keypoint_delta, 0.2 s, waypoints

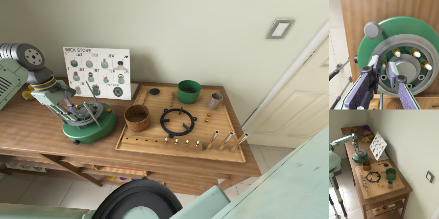R -402 376 333, 0 100 1, 10 0 99, 18. Base. Head -28 46. Camera 506, 0 72 69, 100 0 0

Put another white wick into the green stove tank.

R500498500499500493501500507 B500500500
